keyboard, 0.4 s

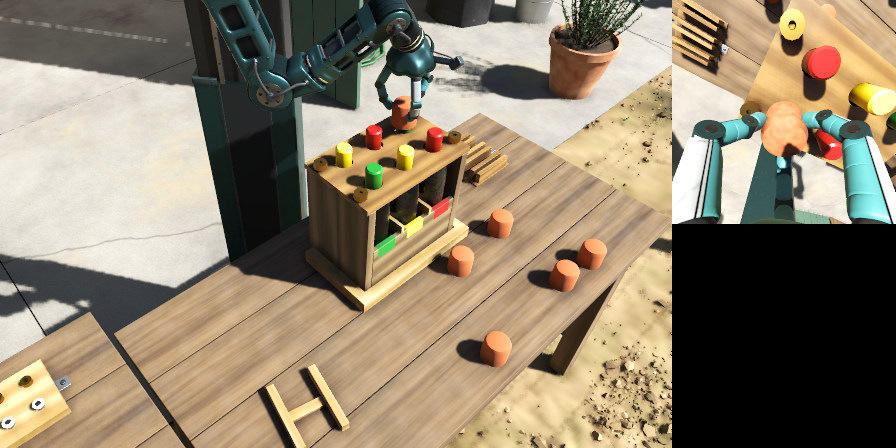R 148 704 1031, 0 100 0, -75 0 -66, 48, tips 0 -31 152, 28 16 152, -29 17 152. Base. Camera 1037, 0 72 70, 100 0 0

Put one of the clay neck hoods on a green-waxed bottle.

> f14 w1 x15 middle -1 1 0
